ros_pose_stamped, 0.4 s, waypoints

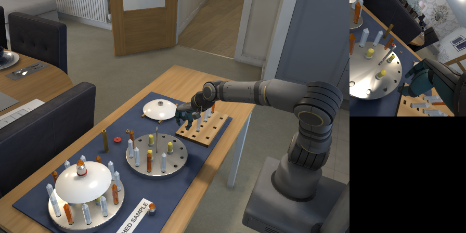R 481 21 971, 0 0 -100, 98 -22 0, 16, tips 13 20 105, 13 59 105, 6 37 62. Base. Camera 143 774 1607, 36 -72 -59, -88 -47 4
pose: {position: {x: 0.4806, y: 0.0210, z: 0.9710}, orientation: {x: -0.782, y: -0.624, z: 0.001, w: 0.001}}
gripper: {position: 0.0156}
thumb: {thumb_x: 0.0125, thumb_y: 0.0199, thumb_z: 0.1045}
index: {index_x: 0.0127, index_y: 0.0593, index_z: 0.1052}
middle: {middle_x: 0.0057, middle_y: 0.0370, middle_z: 0.0616}
base: {forward: 0.0000, left: 0.0000, turn_left: 0.000}

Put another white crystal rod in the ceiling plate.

pose: {position: {x: 0.4755, y: -0.1127, z: 0.9511}, orientation: {x: -0.777, y: -0.630, z: 0.003, w: -0.001}}
gripper: {position: 0.0152}
thumb: {thumb_x: 0.0127, thumb_y: 0.0194, thumb_z: 0.1045}
index: {index_x: 0.0123, index_y: 0.0598, index_z: 0.1057}
middle: {middle_x: 0.0057, middle_y: 0.0368, middle_z: 0.0614}
base: {forward: -0.0001, left: -0.0001, turn_left: 0.000}
